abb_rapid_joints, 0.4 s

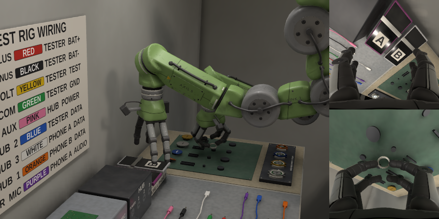R joints -39 10 24 78 95 155 88, 459 15 846, 12 -28 -95, 54 82 -17, 21, tips 18 -19 131, 18 18 131, -18 12 128, -18 -13 128. L joints 24 -25 86 53 116 152 -116, 434 357 932, 1 -1 -100, 88 -48 1, 126, tips 18 74 147, 18 -74 147, -18 -74 147, -18 74 147. Torso joints 703. Base. Camera -363 1279 1412, 61 -74 -29, -77 -64 2
T_ROB_R: MoveAbsJ [-38.6,9.5,24.3,77.9,95.5,154.6,87.5], vmax, fine, tool0;
T_ROB_R: g_MoveTo 21.3;
T_ROB_R: Set_thumb [18.4,-19.3,130.9];
T_ROB_R: Set_index [18.4,18.0,130.7];
T_ROB_R: Set_middle [-18.4,12.2,128.4];
T_ROB_R: Set_ring [-18.4,-13.1,128.4];
T_ROB_L: MoveAbsJ [24.0,-24.5,86.3,52.9,116.5,152.3,-116.3], vmax, fine, tool0;
T_ROB_L: g_MoveTo 126.1;
T_ROB_L: Set_thumb [18.4,74.0,146.6];
T_ROB_L: Set_index [18.4,-74.1,146.5];
T_ROB_L: Set_middle [-18.4,-74.1,146.5];
T_ROB_L: Set_ring [-18.4,74.1,146.5];
Set_torso [702.8];
Set_base [0.0,0.0,0.0];

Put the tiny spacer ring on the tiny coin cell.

T_ROB_R: MoveAbsJ [-31.3,-13.5,39.9,89.8,94.8,161.7,63.9], vmax, fine, tool0;
T_ROB_R: g_MoveTo 6.7;
T_ROB_R: Set_thumb [18.4,-15.5,129.3];
T_ROB_R: Set_index [18.4,12.2,128.4];
T_ROB_R: Set_middle [-18.4,12.0,128.5];
T_ROB_R: Set_ring [-18.4,-13.4,128.4];
T_ROB_L: MoveAbsJ [24.0,-24.5,86.2,53.0,116.5,152.2,-116.2], vmax, fine, tool0;
